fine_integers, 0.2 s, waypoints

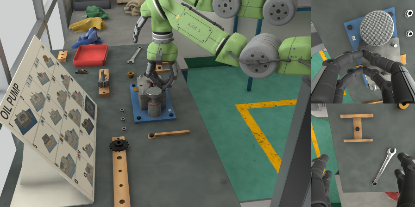R 444 -432 111, 0 0 -100, 100 1 0, 126, tips 18 -74 147, 18 74 146, -18 74 147, -18 -75 147. L 454 -80 86, -1 0 -100, 96 -29 -1, 0, tips 18 7 143, 18 -8 145, -18 -4 145, -18 5 145. Base. Camera 584 834 606, -10 -84 -54, -99 12 -2
44425,-43239,11087,-22101,-22303,30,12610,1835,-7408,14684,1842,7393,14646,-1842,7358,14661,-1842,-7453,14679,45446,-7959,8647,-25179,-18670,23,0,1831,652,14347,1842,-765,14492,-1842,-443,14533,-1842,528,14549,0,0,0

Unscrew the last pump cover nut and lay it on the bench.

44480,-43249,11070,-22098,-22300,32,12610,1836,-7428,14598,1842,7353,14667,-1842,7449,14685,-1842,-7444,14686,45467,-7971,8814,-25404,-18435,67,774,1832,1453,14648,1842,-1365,14593,-1842,-1351,14625,-1842,1334,14642,12,6,0
